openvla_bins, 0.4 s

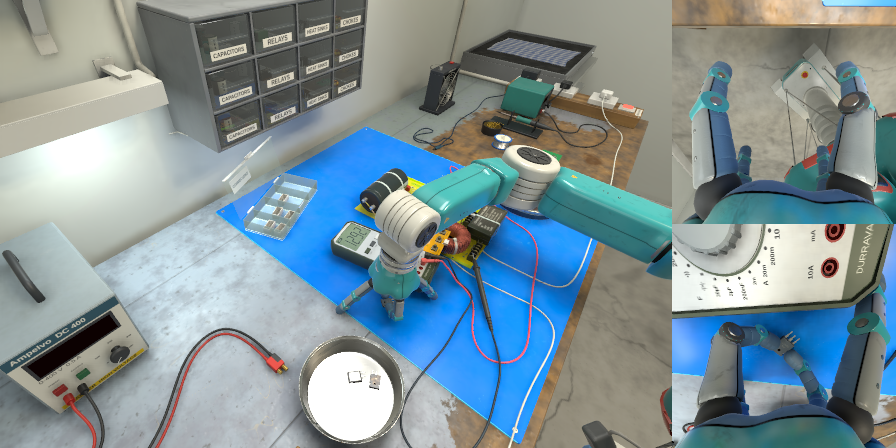R 94 147 638, -3 71 70, 18 69 -70, 11, tips 0 -15 111, 89 0 115, 0 10 111, -88 0 115. L 309 317 355, -3 74 67, -9 -67 74, 126, tips 0 73 123, 73 0 123, 0 -73 123, -73 0 123. Camera 1338, 3 -74 -67

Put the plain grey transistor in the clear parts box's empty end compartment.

128 106 106 128 128 128 0 128 128 128 124 128 130 128 128 128 133 128 130 128 128 128 128 128 128 255 128 128 128 128 128 128 128 128 128 128 128 128
